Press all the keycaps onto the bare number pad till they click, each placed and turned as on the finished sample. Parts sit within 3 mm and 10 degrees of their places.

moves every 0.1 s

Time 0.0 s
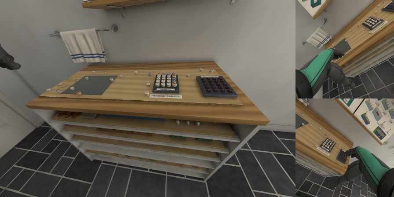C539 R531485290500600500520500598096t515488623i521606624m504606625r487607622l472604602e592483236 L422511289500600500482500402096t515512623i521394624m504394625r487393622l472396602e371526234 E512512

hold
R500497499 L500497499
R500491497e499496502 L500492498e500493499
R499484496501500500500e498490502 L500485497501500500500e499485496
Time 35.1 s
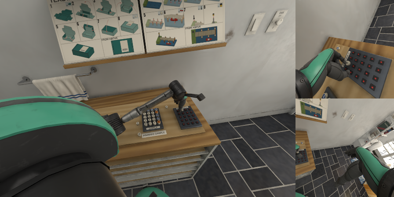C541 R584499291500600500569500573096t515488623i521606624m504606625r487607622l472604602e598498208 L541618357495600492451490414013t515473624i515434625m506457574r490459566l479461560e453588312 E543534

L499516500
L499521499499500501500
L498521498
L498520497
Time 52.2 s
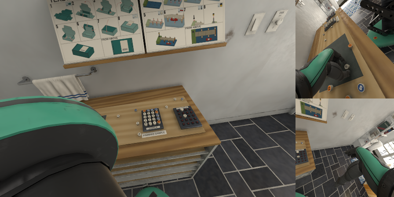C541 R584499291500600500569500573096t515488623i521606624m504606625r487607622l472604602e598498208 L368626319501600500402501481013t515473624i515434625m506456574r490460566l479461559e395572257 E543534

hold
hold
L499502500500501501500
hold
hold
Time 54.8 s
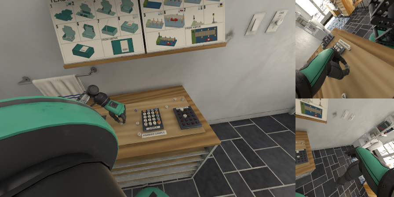C541 R584499291500600500569500573096t515488623i521606624m504606625r487607622l472604602e599498208 L455613338499600500403499524006t515467624i515439625m507455563r490458556l478458551e400578274 E543534

L579500518500511499500e519500561
L579500519501511499500e526496564
L579500519501510499500e532493563
L574499519501509499500e538492558
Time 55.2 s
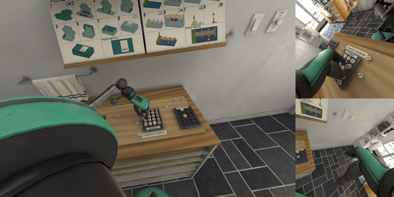C541 R584499291500600500569500573096t515488623i521606624m504606625r487607622l472604602e599498208 L486613345499600499408499539006t515467624i515439625m507455563r490458556l478458551e410576299 E543534

L568500518501509499500e547500548
L567500518501509499500e558509539
L571501518500510499500
L576502519500510499500
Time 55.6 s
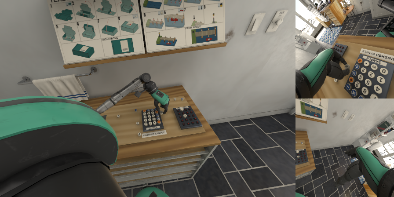C541 R584499291500600500569500573096t515488623i521606624m504606625r487607622l472604602e599498208 L514613352499600499414500551006t515467624i515439625m507455563r490458556l478458551e432578316 E543534

L578504521501510499500
L574505519502510499500
L563505516502509499500
L546504512501506499500
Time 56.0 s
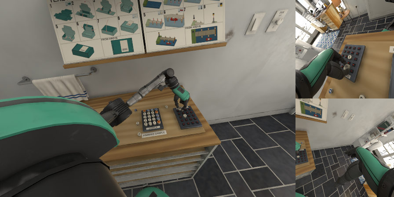C541 R584499291500600500569500573096t515488623i521606624m504606625r487607622l472604602e598498208 L543615358500600499422501562006t515467624i515439625m507455563r490458556l478458551e464576323 E543534

L527503508501503500500
L512502504
Lt501491497i501509497r500499499
Lt502495499i501506499r500499500
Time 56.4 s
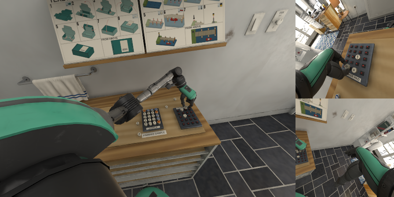C541 R584499291500600500569500573096t515488623i521606624m504606625r487607622l472604602e598498208 L551616360500600499424500565006t515467624i515439625m507455563r490458556l478458551e473572324 E543534

Lt501496499i500504499m500500502r500500501l501501501
Lm500501503r500501502l501501502
Lm500501503r500501503
Li501505499m500500502
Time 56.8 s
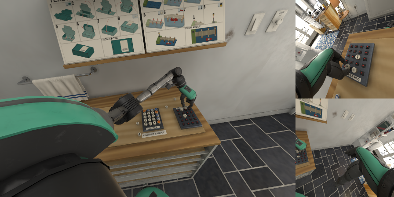C541 R584499291500600500569500573096t515488623i521606624m504606625r487607622l472604602e598498208 L551616360500600500424500565006t516468624i515438626m507456565r490458558l478459553e473573324 E543534

hold
L500500500500501500500
hold
hold
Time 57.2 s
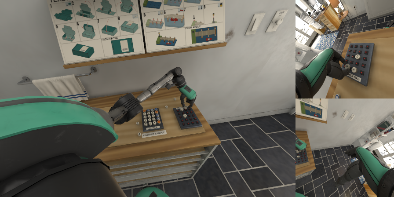C541 R584499291500600500569500573096t515488623i521606624m504606625r487607622l472604602e599498208 L551616360500600500424500565006t516468624i516438626m507456566r490458559l479459553e473572324 E543534

L501502501500502500500
L502505502500505500500
L503508502
L502510502500503500500
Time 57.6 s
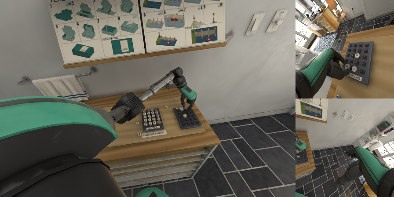C541 R584499291500600500569500573096t515488623i521606624m504606625r487607622l472604602e599498208 L552618360500600500427500569006t516468624i516438626m507456566r490458559l479459553e476571324 E543534

L500509501
L500507500
hold
hold
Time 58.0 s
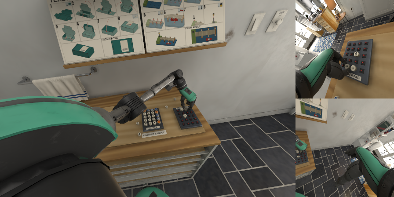C541 R584499291500600500569500573096t515488623i521606624m504606625r487607622l472604602e599498208 L552621361500600499428500569006t516468624i516438626m507456566r490458559l479459553e478571323 E543534

Lt500494498i501506498m500500501l500500501
Lt500493498i501507498m499500500l501500500
Lt500492498i501508498m500500499r500499499l500500499
L499501500t500491497i501509497m500500497r500499498l500499498
Lt500490497i501510497r500499497
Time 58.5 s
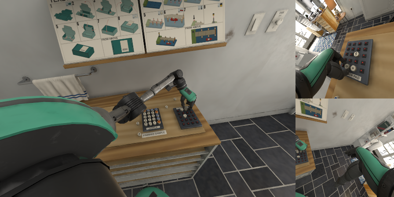C541 R584499291500600500569500573096t515488623i521606624m504606625r487607622l472604602e599498208 L552621361500600500428500569005t516468624i516439626m507456565r490458558l478459553e477571323 E543534

Lt501489497l500499498
Lm500499499
Lt501495499i501505499l501500500
L500499500t500501500i500501500m500500501r500500501l500500501
Lt500501500i500499500m500501501
L500498500t500502500i500499500
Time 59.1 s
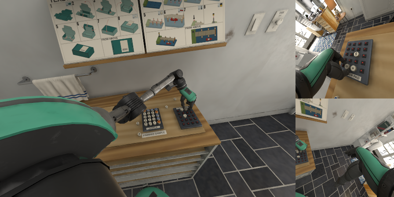C541 R584499291500600500569500573096t515488623i521606624m504606625r487607622l472604602e599498208 L552621361500600499428500569007t515469624i515438626m507455564r490457557l478458552e477571323 E543534

L500496500t500502500i500498500
L499492500t500503500i500497500
L498489502502500501500t500502500
L497489504504500503500i500498500m500500502r500502503l501502503
